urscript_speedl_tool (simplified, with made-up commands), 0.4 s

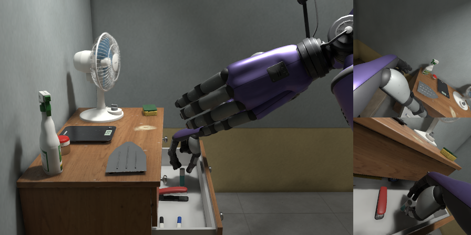R 36 746 1502, -10 99 -4, -83 -6 56, 40, tips 26 49 218, 42 115 219, 10 115 219, -17 71 112, -38 69 100. L 100 230 887, -44 50 74, 79 -17 59, 168, tips 26 18 216, 37 -182 218, 7 -183 219, -22 -184 213, -49 -181 180. Camera 858, 0 32 95, 100 -1 0

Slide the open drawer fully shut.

right: speedl(in_tool([0.009, -0.058, -0.149, -0.07, 0.02, 0.00]), a=5)
right: rq_move(195)
right: set_thumb([0.000, 0.000, 0.000])
right: set_index([0.000, 0.000, 0.000])
right: set_middle([0.000, 0.000, 0.000])
right: set_ring([0.000, 0.000, 0.003])
right: set_little([0.001, -0.001, 0.008])
left: speedl(in_tool([0.000, 0.000, 0.000, 0.00, 0.00, 0.00]), a=5)
left: rq_move(0)
left: set_thumb([0.000, 0.000, 0.000])
left: set_index([0.000, 0.000, 0.000])
left: set_middle([0.000, 0.000, 0.000])
left: set_ring([0.000, 0.000, 0.000])
left: set_little([0.000, 0.000, 0.000])
